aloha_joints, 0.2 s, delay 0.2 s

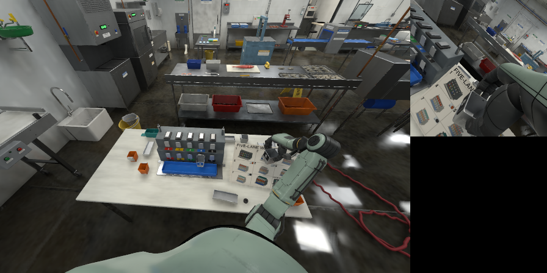R joints 21 33 105 38 -109 -37, 658 -80 363, 8 6 -99, 78 62 10, 50, tips 19 21 149, 30 90 150, 8 90 150, -13 52 67. Torso joints 712. Base. Head 26 45. Camera 103 35 935, 63 31 -71, 44 -90 0
[0.373, 0.584, 1.835, 0.669, -1.899, -0.649, 0.43, 0.019, 0.021, 0.149, 0.030, 0.090, 0.150, 0.008, 0.090, 0.150, -0.013, 0.052, 0.067, 0.712, 0.000, 0.000, 0.000, 0.454, 0.787]

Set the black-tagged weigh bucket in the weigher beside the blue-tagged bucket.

[0.304, 0.510, 1.902, 0.701, -1.899, -0.678, 0.30, 0.021, 0.037, 0.146, 0.030, 0.084, 0.149, 0.008, 0.081, 0.148, -0.013, 0.052, 0.067, 0.712, 0.000, 0.000, 0.000, 0.453, 0.787]
